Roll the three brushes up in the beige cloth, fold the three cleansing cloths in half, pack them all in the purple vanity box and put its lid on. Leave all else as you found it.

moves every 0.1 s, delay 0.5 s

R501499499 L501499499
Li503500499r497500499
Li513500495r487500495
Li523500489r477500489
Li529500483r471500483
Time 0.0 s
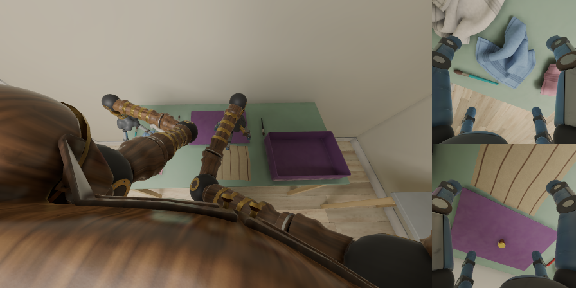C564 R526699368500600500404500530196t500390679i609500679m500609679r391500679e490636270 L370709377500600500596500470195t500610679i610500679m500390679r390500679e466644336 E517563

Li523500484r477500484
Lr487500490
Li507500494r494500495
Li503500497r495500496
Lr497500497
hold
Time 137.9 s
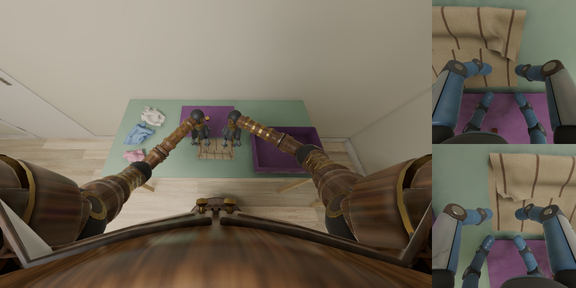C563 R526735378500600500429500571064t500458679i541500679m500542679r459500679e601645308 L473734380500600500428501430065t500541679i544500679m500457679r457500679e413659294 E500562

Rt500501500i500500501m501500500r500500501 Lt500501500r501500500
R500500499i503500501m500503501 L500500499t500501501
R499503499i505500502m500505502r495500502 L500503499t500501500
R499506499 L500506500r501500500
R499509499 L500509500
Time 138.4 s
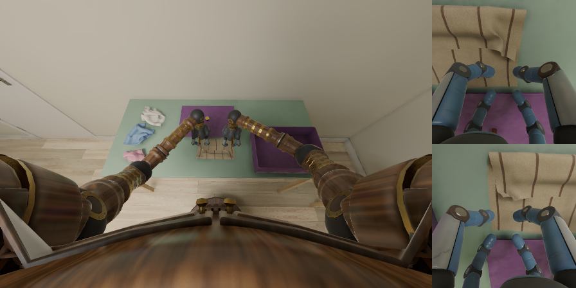C563 R526735378500600500430500571055t500462679i537500678m500537678r463500678e601645308 L473735380500600500429500430054t500537679i537500679m500463679r462500678e413659295 E500562

R499511499 L500511500
R499510498 L500511499
R500508499 L500508499
R500506499 L500506499
R499504499 L500504499
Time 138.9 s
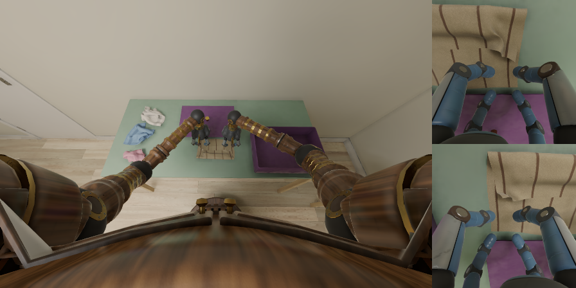C563 R526736378500600500430500571054t500463679i537500679m500537679r463500679e600645308 L473736381500600500429500430054t500537679i537500679m500463679r463500679e413659295 E500562

R500503499 L500503499
R500503499 L500502499
L500502499
R500503499
hold
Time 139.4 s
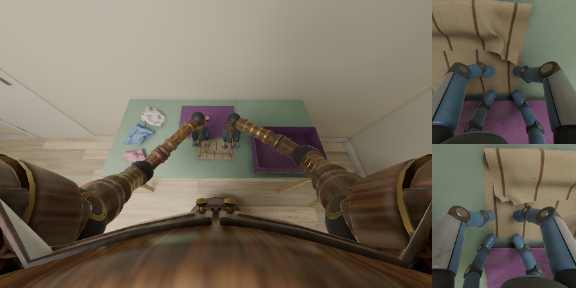C563 R526742378500600499430500571054t500463679i537500679m500537679r463500679e598646307 L473742381500600500429500430055t500537679i537500679m500463679r463500679e414659295 E500562

Lt500499500
hold
Li499500500
Ri499500500m500499500
Rt500505498i493500497m500493497r507500497 Lt500495498i492500497m500508497r508500497
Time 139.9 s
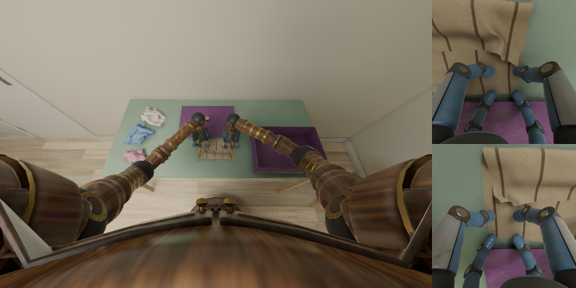C563 R526742379500600500430500571054t500463679i537500679m500537679r464500678e598647308 L473742382500600500429500430054t500537679i537500679m500463679r463500679e415659296 E500562

Rt500510497i486500495m500486495r513500495 L500502498t500490496i484500494m500516494r516500494
Rt500511495i484500493m500484493r516500493 L500502498t500488495i481500492m500519492r518500492
R500501498t500507497i489500496m500489496r511500496 Lt500492497i488500495m500512495r512500495
Rt500502500i497500500m500497500r504500500 Lt500498500i497500500m500503500r503500500
Rt500498502i504500503m500504503r496500503 Lt500510505i515500507m500485507r485500507
Rt500497503i506500504m500506504r494500504 Lt500511505i516500507m500484507r484500507
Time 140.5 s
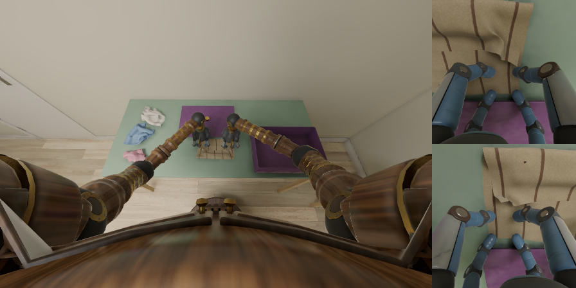C563 R526742379500600500430500571052t500464678i535500678m500535678r465500678e598647308 L473742382500600500429500430051t500535678i536500678m500465678r465500678e415659296 E500562

Lt500508504i511500505m500489505r489500505
Rt500496502i504500502m500504502r495500502 Lt500506503
Rt500496502i505500502m500505502r495500502 Lt500503502i502500501
R500501499t500495503i506500503m500506503r495500503 Lt500496499i493500498m500506498r506500498
Rt500495503r495500503 Lt500491496i486500494m500514494r514500494
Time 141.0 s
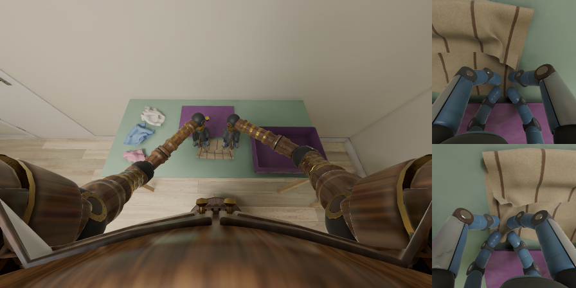C563 R526743378500600500430500571028t500475675i522500674m500522674r478500674e598647307 L473743381500600500429500430029t500526675i523500674m500478674r478500674e415659295 E500562

Ri505500503m500505503r495500503 Lt500490496i485500493m500515493r515500493
Rt500495502i505500502m500505502r495500502 L500501499t500494498i491500496m500509496r509500496
Ri505500502m500505502r495501502 Lt500500501i500500501m500500501r500500501
R500503498t500499501i501500501m500501501r499500501 Lt500508505i513500507m500487507r488500507
Rt500504499i495500498m500495498r505500498 Li512500506m500488506
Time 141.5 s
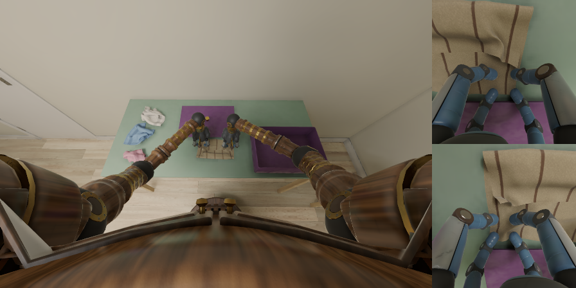C563 R526743378500600500430500571038t500471677i528500678m500528677r472500677e598647307 L473743381500600500429500430039t500529677i529500677m500471677r471500677e415659295 E500562

Rt500507497i490500496m500490496r509500496 L500500499t500509504i509500504
Rm500490496r509500496 Lt500508503i505500502m500495502
Rt500502499i495500498m500495498r505500498 Lt500509503i504500502m500496502r495499502
Rt500499501i500500501m500501501r500500501 Li505499502m500495502r495499502
Rt500500501i499500500m500499500r501500500 Lt500504502i502499501m500497501r498499501
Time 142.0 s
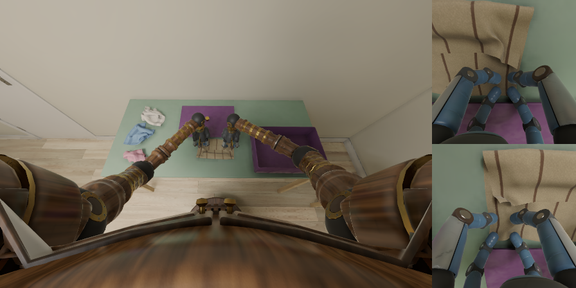C563 R526742378500600500430500571040t500470678i529500678m500530678r471500678e598647307 L473743381500600500429500430028t500524676i524500676m500476676r476500676e415659295 E500562

R499501499t500504499i494500498m500495498r505500498 L500502498t500497499i496500498m500504498r505499498
Ri495500498 Lt500492497i489500495m500511495r512500495
Rt500501500i498500499m500498499r502500499 Lt500489495i484500492m500516492r516500492
Rt500501500i498500499m500497499r502500499 Lt500491496i486500493m500515493r514500493
Rm500498500r502500500 L500500498t500494497i490500495r509500495
Lt500509506i513500508m500488508r487500508
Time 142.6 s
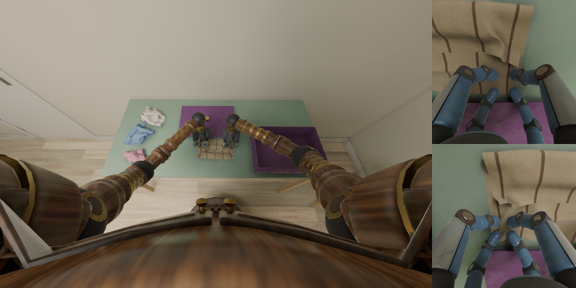C563 R526743378500600499430501571025t500477676i521500675m500521675r479500675e598647307 L474742381500600500429500430037t500528678i528500678m500472678r472500678e415659295 E500562

Rt500499501m500500501r500500501 Lt500507504i509499506m500491506r491500506
Ri500500501 Lt500508505i512499507m500488507r488500507
Rt500503500i495500498m500495498r505500498 Lt500504503i503500502m500497502r497500502
R499500498t500504499m500494497r506500497 L500501499t500500501i497500499m500502499r502500499
Rm500496498r504500498 Lt500496498i492500496m500508496r508500496
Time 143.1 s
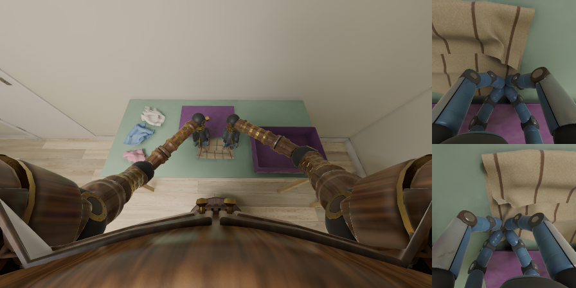C563 R525743378500600499430501571016t500481674i516500673m500516673r484500673e597647307 L474743380500600500429500430009t500516673i512501670m500488671r489501670e415659295 E500562

Rt500500501i499500501m500500501r500500501 Lt500498499i493500497m500507497r507500497
Rt500497502i503500502m500503502r497500502 Lt500505503i506500503m500494503r494500503
Rt500496503i505500503m500505503r495500503 Lt500508505
Rt500496503i506500503m500505503r494500503 Lt500509505
Rt500495503i505500503m500505503r495500503 Lt500508504i505500502r495500502
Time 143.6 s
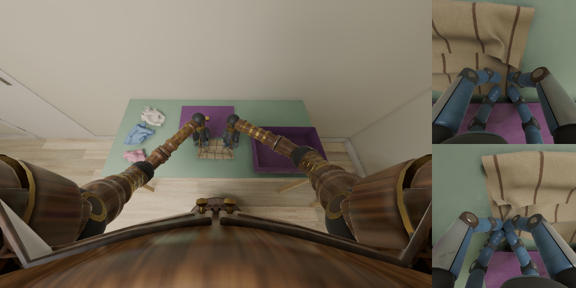C563 R525743378500600500430500571009t500484674i512500672m500513673r488500672e597647307 L474743381500600500429500430022t500521677i520500676m500480676r480500676e415659295 E500562

Ri504500502m500504502r496500502 Lt500509504i504500502m500496502r496499502
Rr497500502 Lt500509504m500496502r496499502
Rt500496502i503500502m500504502 Lt500509504i504499502r496499502
Rt500497502i502500501m500502501 Lt500509504m500496502r495499502
Rt500503499i494500497m500494497r506500497 L499501498t500510504i504499502m500496502
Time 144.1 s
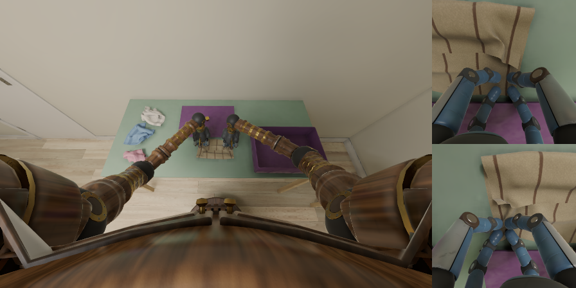C563 R525743378500600500430500571015t500483675i517500675m500517676r483500675e597647307 L474743381500600500429500430024t500521677i522500677m500478677r478500677e415659295 E500562

Rt500509495i484500491m500484491r516500491 L499498498t500511504i506499502m500494502r494499502
Rt500515492i477500486m500477486r523500486 L499496498t500511504i506499502m500494502r495499502
L500495499t500507502i502500500m500498500r499500500
Ri486501491m500486491 L500495499t500506500i501500499m500499499r499501499
Lt500498498
R500500499t500510494m500485491 Lt500495497
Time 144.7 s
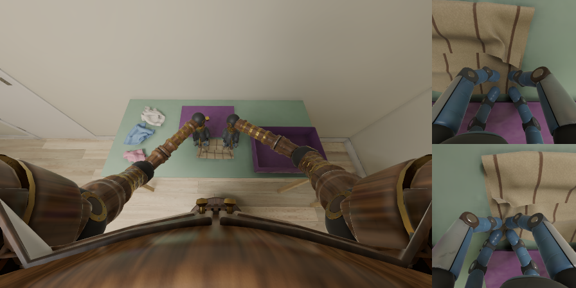C563 R525743378500600500430500571014t500483676i516500675m500516675r484500675e597647307 L474742381500600500429500430032t500526679i525500679m500475679r474500679e415659295 E500562

Lt500495498i502500500m500499500r498500500
Lt500499499i503500500m500498500r498500500
Rt500511494i485501491m500485490r517499489 Lr498500500
hold
Rr518499489 Lm500498500r499500500
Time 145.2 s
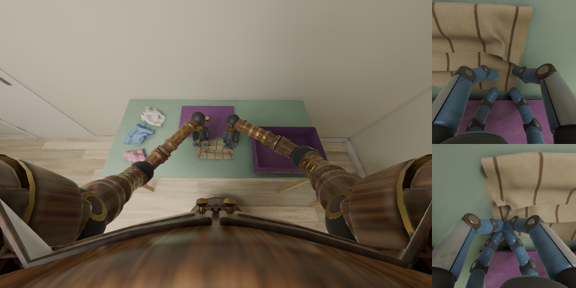C563 R525743378500600500430500571004t500487674i509499672m500510672r488501673e598647307 L474740381500600500429500430044t500534681i529500679m500471679r471500679e415659295 E500562

Ri485501490m500484490 Lt500502500i502500500m500497500r497500500
hold
Rt500511493
Ri484501489
Rr519499488 Lt500503500i503500500m500497500r497500500
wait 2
Rt500512493
L499499499t500502500i503500500m500497500r497500500
hold
Rm500484489 Lr498500500
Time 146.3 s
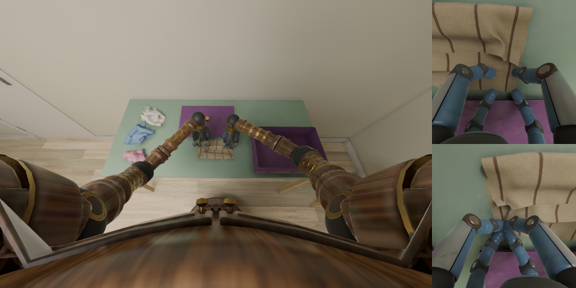C563 R525743378500600500430500571003t500487675i509498673m500509673r489501674e598647307 L474741381500600500429500430050t500535679i535500679m500465679r465500679e415659295 E500562

L500500499
L500501499
L500503499
L500504499
L500505499
L500505499
L499506499t500501500e499497504
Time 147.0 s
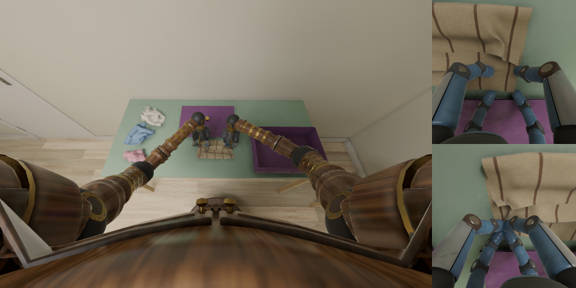C563 R525743378500600499430500571003t500487675i509498673m500509673r489501674e598647307 L474741381500600500429500430057t500538679i539500679m500461679r461500679e415659295 E500562

hold
Lt500501500i500501500
hold
hold
Lr499499500
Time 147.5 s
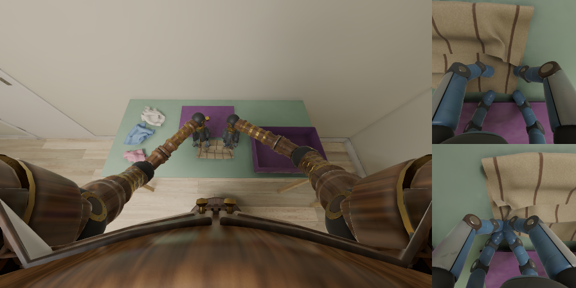C563 R525743378500600500430500571003t500487675i509498673m500509673r489501674e597647307 L474742381500600500429500430057t500538679i539500679m500461679r461500679e415660295 E500562

Lt500499500i498500500m499502500r502499500
L500506498t500494498i491500497m499509497r509499497
Lt500490496i485500494m500515494r516500494
Lt500489495i484500493m500516493r516500493
Lt500490496i484500493m500515493r515500493
Lt500495499i491500497m500509497r508500497
Lt500499501i498500500m500502500r502500500
Lt500503503i504500503m500496504r496500504
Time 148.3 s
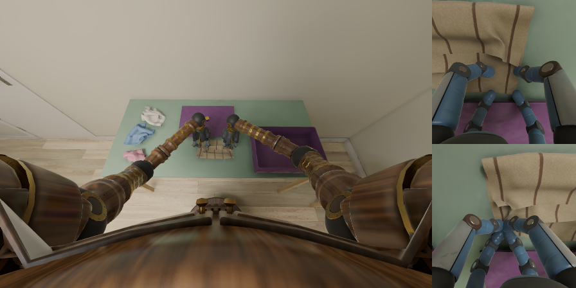C563 R525743378500600500430500571003t500487675i509498673m500509673r489501674e597647308 L474743381500600500429500430053t500537678i536500678m500464678r464500678e414659296 E500562

Lt500504504i507500505m500493505r493500505
Lt500505504m500494504r494500504
L500501498t500507504i507500503m500493503r493500503
Lt500509505i510500505m500490505r490500505
Lt500510505i511500505m500489505r489500505
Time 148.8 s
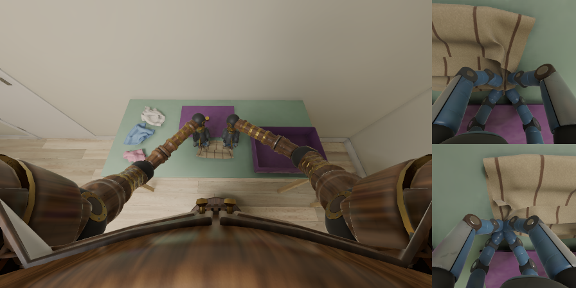C563 R525743378500600499430501571003t500487675i509498673m500509673r489501674e597647307 L474744381500600500429500430021t500523672i518500671m500482671r482500670e415659295 E500562

L500503498t500506504i505500503m500495503r495500503
Lt500499500i495500499m500504499r505500499
Lt500494497i489500495m500511495r511500495
Lt500494497r511500495
L500504498t500493497i488500494m500512494r512500494
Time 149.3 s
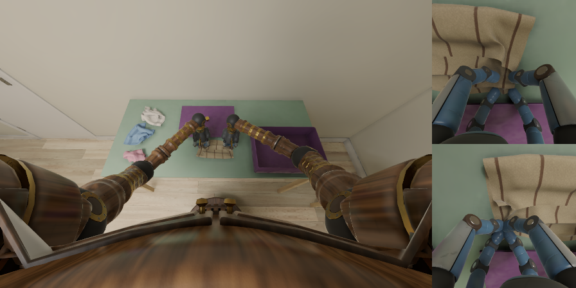C563 R525743378500600500430500571003t500487675i509498673m500509673r489501674e597647307 L474743381500600500429500430032t500526675i526500676m500474676r474500676e415659295 E500562

Lt500495498i491500496m500509496r509500496
hold
Lt500499501i498500500m500501500r501500500
L500500499t500502502i502500502m500498502r497500502
Lt500504503i504500503m500495503r495500503
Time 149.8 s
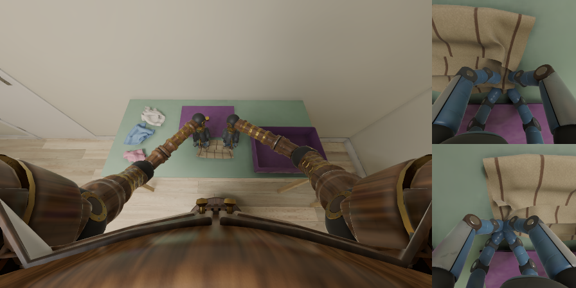C563 R525743378500600499430500571003t500487675i509498673m500509673r489501674e597647307 L474743380500600500429500430024t500523674i520500674m500480674r480500674e415659296 E500562

Lt500505504i506500504m500494504r494500504
Lt500506504i507500504m500493504r494500504
Lr495500503
Lt500505503
Lt500505503i504500502m500496502r496500502
Li505500502r496500502
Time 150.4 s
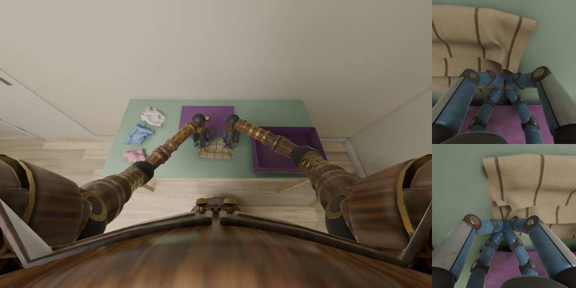C563 R525743378500600500430500571003t500487675i509498673m500509673r489501674e597647307 L474744380500600500429500430014t500518673i515500673m500485672r485500672e415659295 E500562

Lt500505503m500496502r495500502
Lt500505503i504500502m500496502r495500502
Li504500502
Lm500496502r496500502
hold
Lt500505502
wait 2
Li504500502
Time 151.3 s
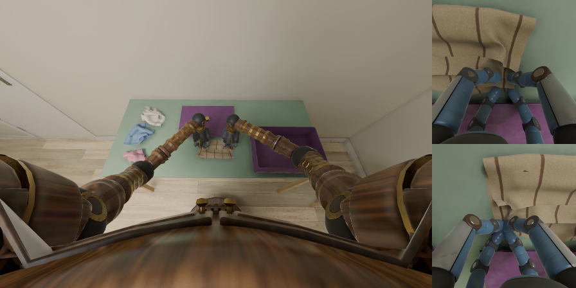C563 R525743378500600500430500571003t500487675i509498673m500509673r489501674e597647307 L474743381500600500429500430025t500523676i522500676m500477676r477500676e415659295 E500562

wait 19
Lt500503502i502500502m500498502r498500502
Lt500498500i495500498m500505498r505500498
Lt500491496i485500492m500515492r515500492
Lt500485492i477500486m500524486r524500486
Lm500519489
Li487499493r513500493
Lt500492496i487498493
Li487498492r513500492
Lt500491496i486498492m501514492r514500492
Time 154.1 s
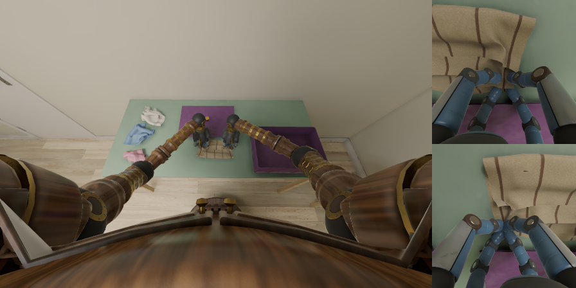C563 R525743378500600500430500571003t500487675i509499673m500509673r489501674e597647307 L474743380500600500429500430017t500519675i517500674m500482674r482500674e415659295 E500562

Lt500491495
Lr515500491
R500499499 L500499499t500490495i485499491m501515491
R500497499 L500497498
R501494499m500483489 L499493498
R501490498e504496504 L499490498t500490494i485498490m501516490r516501490
R500489498 L499488498
R500488498 L499488497
R500487496 L499487495
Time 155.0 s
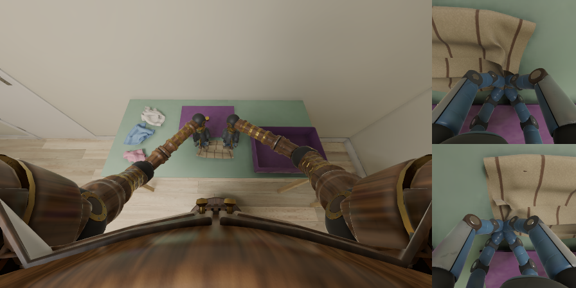C563 R525743378500600500430500571003t500487675i509499673m500509673r489501674e597647307 L474744380500600500429500430007t500515674i511502672m499488673r488500672e415659295 E500562

R500487492 L499487491
R501487488 L500486488
R500486486 L500486486
R500488487 L500488487
R500492490 L499492490
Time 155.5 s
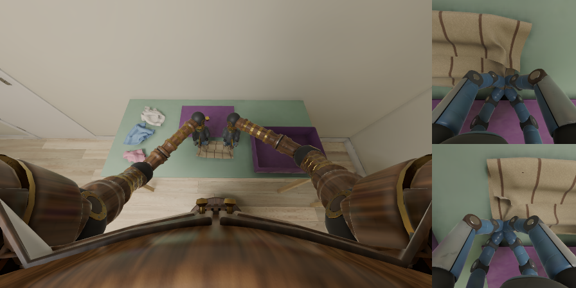C563 R525739377500600500430500571003t500487675i509498673m500509673r489501674e600646307 L474738379500600500429500430006t500514674i511502673m498488673r488499673e414660294 E500562

R500495494 L500496494
R500498498
hold
hold
hold
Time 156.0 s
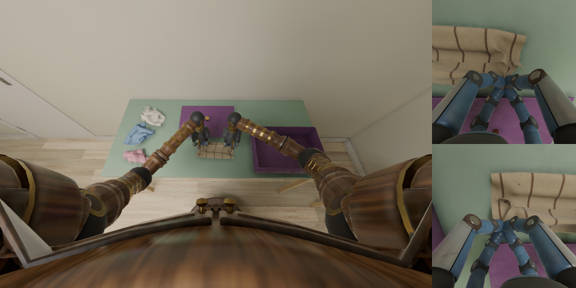C563 R526732372500600500430500571003t500487675i509498673m500509673r489501674e604646304 L474731374500600501429501430006t500514674i511502673m498488673r488499673e413662288 E500562

hold
hold
hold
hold
hold
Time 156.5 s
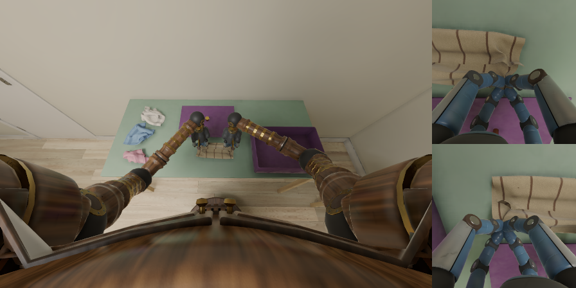C563 R526731370500600500430500571003t500487675i509498673m500509673r489501674e604646303 L474730372500600500429500430006t500514674i511502673m498488673r488499673e413662287 E500562

hold
hold
hold
hold
hold
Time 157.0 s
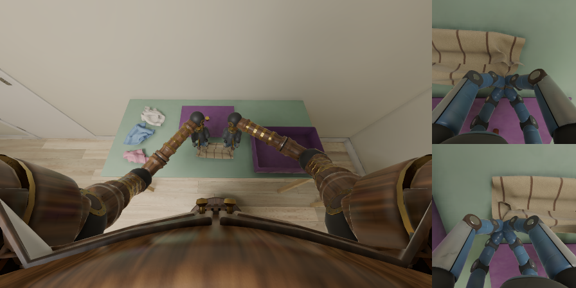C563 R526731370500600500430500571003t500487675i509498673m500509673r489501674e604646303 L474730372500600500429500430006t500514674i511502673m498488673r488499673e413662288 E500562

hold
hold
hold
hold
hold
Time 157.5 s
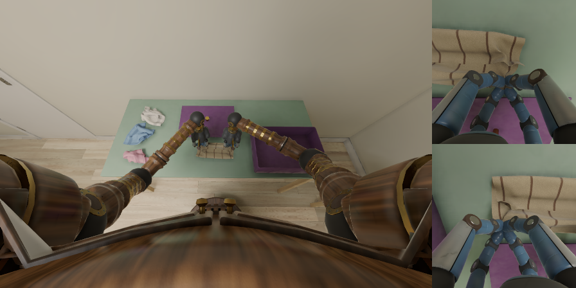C563 R526731370500600500430500571003t500487675i509498673m500509673r489501674e604646303 L474730372500600500429500430006t500514674i511502673m498489673r488499673e413662287 E500562

hold
hold
hold
hold
hold
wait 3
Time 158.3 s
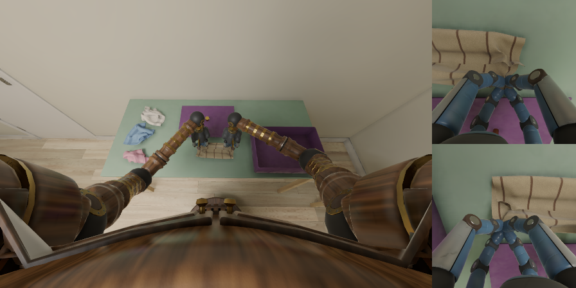C563 R526731370500600500430500571003t500487675i508498673m500510673r489501674e604646303 L474730372500600500429500430006t500514674i511502673m498489673r488499673e413662287 E500562

hold
hold
hold
hold
hold
hold
